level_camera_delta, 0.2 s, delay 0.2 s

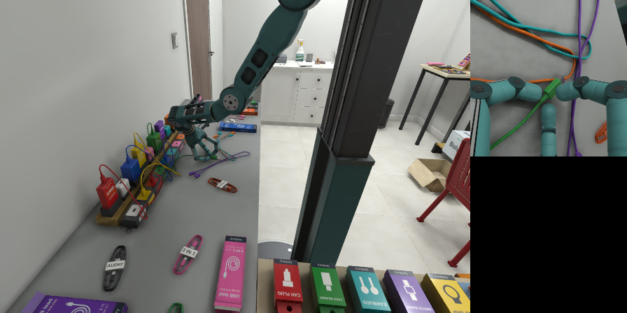R -94 571 915, 60 79 -11, 24 -31 -92, 20, tips 0 -18 136, 16 9 136, -16 9 137. Base. Camera 580, 1 53 85, 100 -1 0

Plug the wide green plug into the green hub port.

R500505500500500500492t500504501i496498500m504497500 B500500500
